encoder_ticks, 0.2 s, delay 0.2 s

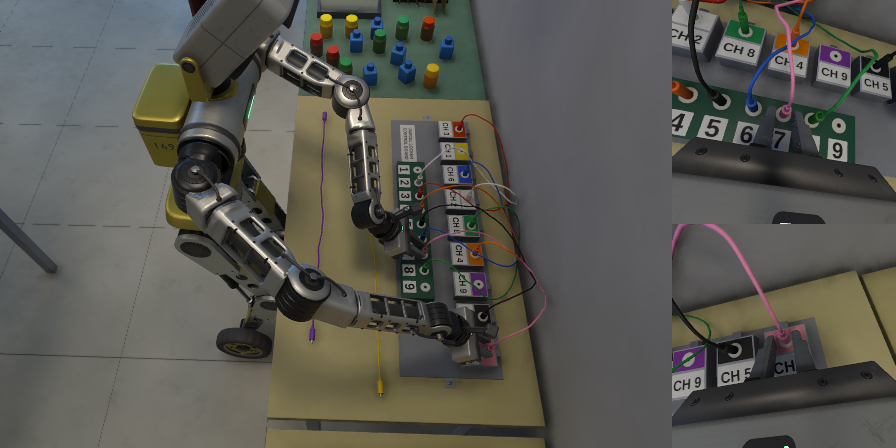R joints 80 41 -110 51 94 -22 11, 684 -370 61, 67 5 -74, 8 -100 0, 23. L joints 77 -16 -110 61 42 -71 100, 529 -128 58, 67 5 -74, 7 -100 0, 23. Torso joints 430. Base. Camera 381 -786 1205, -5 52 -85, 99 11 0
2961,2513,791,2630,3113,1792,2170,23,2927,1867,792,2745,2525,1237,3186,23,430,0,0,2048

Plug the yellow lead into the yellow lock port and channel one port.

3083,2594,761,2780,3060,1632,2130,23,3022,1954,854,2914,2656,1156,3048,23,434,0,0,2048
